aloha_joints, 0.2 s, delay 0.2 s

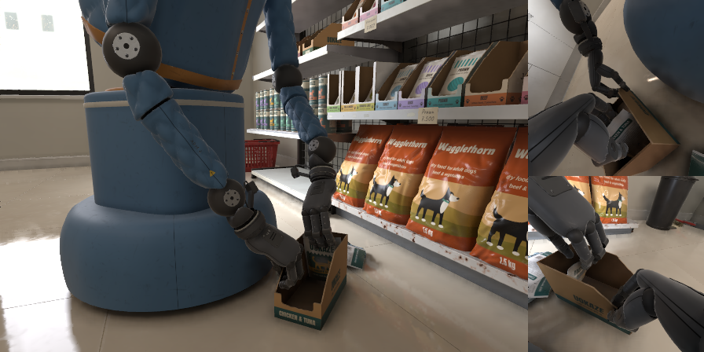R joints 19 7 -35 47 -17 2 61, 369 -89 81, -13 42 -90, 99 2 -14, 0, tips 17 39 124, 24 53 125, 6 54 124, -13 53 121. L joints 31 8 -52 59 42 -26 -77, 420 22 126, 25 7 -96, 3 100 8, 28, tips 17 -24 123, 26 -69 125, 6 -69 125, -15 -69 121. Torso joints 9. Camera 615 -695 407, -43 89 -17, 90 43 -1
[0.545, 0.138, -0.904, 1.022, 0.733, -0.452, -1.345, 0.29, 0.017, -0.024, 0.123, 0.026, -0.069, 0.125, 0.006, -0.069, 0.125, -0.015, -0.069, 0.121, 0.329, 0.119, -0.603, 0.819, -0.293, 0.028, 1.066, 0.00, 0.017, 0.039, 0.124, 0.024, 0.053, 0.125, 0.006, 0.054, 0.124, -0.013, 0.053, 0.121, 0.009]

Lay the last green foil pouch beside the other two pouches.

[0.544, 0.139, -0.904, 1.023, 0.733, -0.453, -1.345, 0.19, 0.017, -0.029, 0.123, 0.026, -0.064, 0.125, 0.006, -0.063, 0.125, -0.015, -0.064, 0.121, 0.329, 0.119, -0.604, 0.819, -0.293, 0.026, 1.066, 0.00, 0.020, 0.055, 0.118, 0.023, 0.042, 0.121, 0.006, 0.051, 0.123, -0.013, 0.051, 0.120, 0.009]
